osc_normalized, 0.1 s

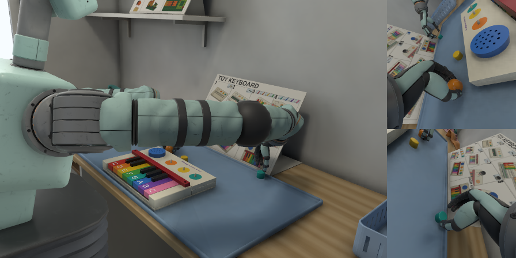R 685 -178 48, 0 0 -100, 49 87 0, 34, tips 13 16 104, 18 62 105, 3 63 105. L 560 146 26, 0 0 -100, -50 86 0, 24, tips 12 -20 104, 18 -56 105, 3 -57 105. Base. Camera -96 -758 474, 61 72 -32, 77 -64 4

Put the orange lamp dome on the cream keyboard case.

[0.000, 0.000, 0.000, 0.000, 0.000, 0.000, 0.17, 0.000, 0.000, 0.000, 0.000, 0.000, 0.000, 0.000, 0.000, 0.000, -0.010, -0.019, 0.090, 0.000, 0.000, 0.000, 0.78, 0.000, 0.008, 0.003, 0.000, 0.000, 0.000, 0.000, 0.000, 0.000, 0.000, 0.000, 0.000]
